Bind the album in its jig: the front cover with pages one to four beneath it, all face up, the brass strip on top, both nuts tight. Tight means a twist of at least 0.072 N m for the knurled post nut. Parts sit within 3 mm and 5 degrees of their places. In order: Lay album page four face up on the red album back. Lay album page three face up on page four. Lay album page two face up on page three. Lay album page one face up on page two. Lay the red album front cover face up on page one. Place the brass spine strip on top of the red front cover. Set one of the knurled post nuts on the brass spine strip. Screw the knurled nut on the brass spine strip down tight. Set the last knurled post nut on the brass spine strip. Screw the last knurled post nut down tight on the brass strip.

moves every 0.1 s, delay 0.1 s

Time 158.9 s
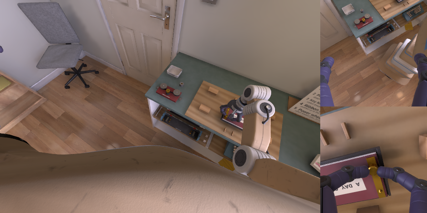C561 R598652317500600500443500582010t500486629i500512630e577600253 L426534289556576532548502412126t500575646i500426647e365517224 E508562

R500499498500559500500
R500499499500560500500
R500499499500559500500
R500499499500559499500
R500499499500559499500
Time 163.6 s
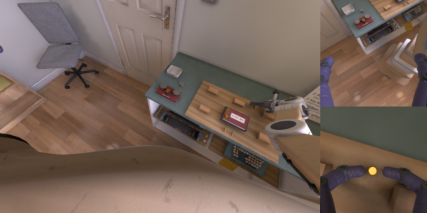C561 R657659338514587548596500471025t500479630i500521631e599584270 L426534289556576532548502412126t500575646i500426647e364517224 E508562

R500507498
R500505498
hold
R500500499
hold
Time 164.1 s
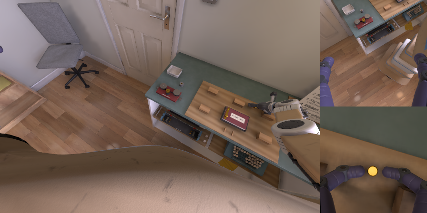C561 R657663338515586548596500471025t500479630i500520630e602582270 L426534289556576532548502412126t500575646i500426647e364517224 E508562

hold
Rt500505500i500495500
hold
hold
Rt500503500i500495500
hold
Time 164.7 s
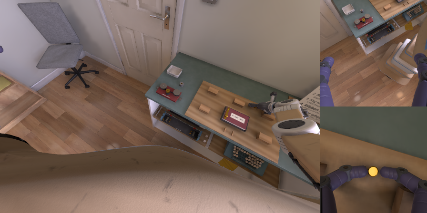C561 R657663338515587548596500471017t500483630i500517630e602582270 L426534289556576532548502412126t500575646i500426647e364517224 E508562

Rt500503500i500496500
Rt500499500i500499500
Rt500501498i500495497
Rt500504497i500491495
hold
Rt500504499i500495498
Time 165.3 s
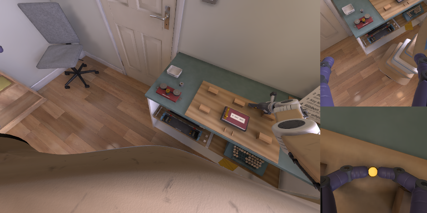C562 R657663338515587548596500471011t500485629i500512629e602582270 L426534289556576532548502412126t500575646i500426647e364517224 E508562

Rt500502500i500498500
hold
Ri500497499
Rt500503499i500495498
Rt500504498i500494497e504501496
Rt500505498i500493496e507502492
Ri500492496e509501491
